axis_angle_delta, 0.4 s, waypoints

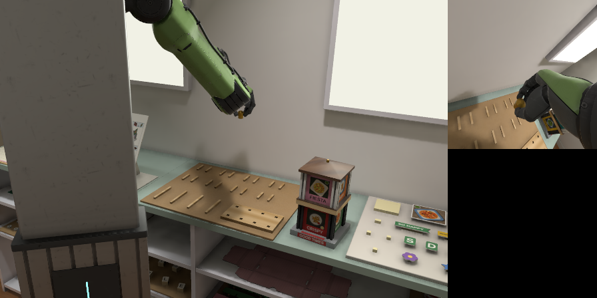R 443 -496 292, -2 -2 -100, -3 -100 2, 16, tips 16 30 124, 24 62 125, 6 60 125, -10 43 56. Base. Camera -923 -116 685, 91 -21 -35, -22 -97 1

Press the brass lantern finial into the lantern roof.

position: 0.0 0.0 0.0; rotation: 0.63 -0.70 0.33 0.1; gripper: 0.1; thumb: 0.1 1.3 -0.4; index: -0.1 -0.7 -0.2; middle: 0.0 -0.7 -0.3; ring: 0.0 0.0 0.0
base: 0.0 0.0 -12.3
